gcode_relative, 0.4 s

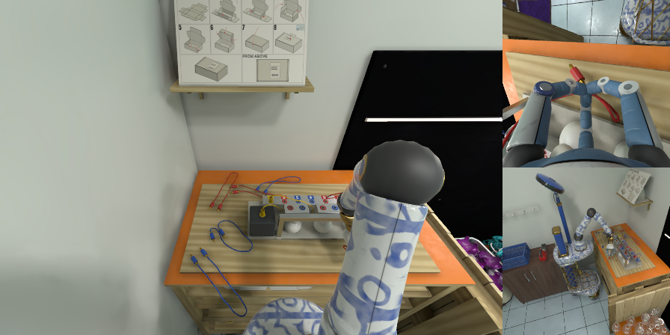R 360 -233 922, -19 -37 -91, 43 80 -42, 0, tips 0 -6 134, 7 4 135, -7 3 134. Base. Head 0 40. Camera 26 151 1607, 76 0 -65, 0 -100 0

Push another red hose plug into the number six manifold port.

G91 G1 X8.2 Y1.3 Z87.9 A0.0 B-2.0 C-2.6 S0.0
